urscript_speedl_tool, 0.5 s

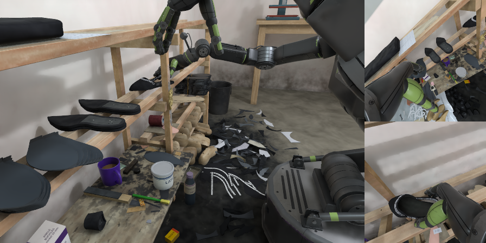R -98 264 1058, -59 68 -43, -58 1 81, 80, tips 15 1 125, 21 97 127, 4 96 125, -12 99 122, -28 101 104. L 16 66 498, 0 100 0, 96 0 -29, 96, tips 15 12 123, 21 -106 124, 4 -106 125, -13 -107 122, -28 -104 102. Camera 871, -1 42 91, 100 1 0

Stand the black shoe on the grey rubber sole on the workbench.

speedl(in_tool([-0.001, 0.000, 0.000, 0.00, 0.00, 0.00]), a=5) # right
rq_move(78) # right
set_thumb([0.000, -0.004, -0.004]) # right
set_index([0.000, -0.009, -0.002]) # right
set_middle([0.000, -0.020, 0.000]) # right
set_ring([0.000, -0.027, 0.000]) # right
set_little([0.000, -0.022, 0.009]) # right
speedl(in_tool([0.000, 0.000, 0.000, 0.00, 0.00, 0.00]), a=5) # left
rq_move(0) # left
set_thumb([0.000, 0.000, 0.000]) # left
set_index([0.000, 0.000, 0.000]) # left
set_middle([0.000, 0.000, 0.000]) # left
set_ring([0.000, 0.000, 0.000]) # left
set_little([0.000, 0.000, 0.000]) # left
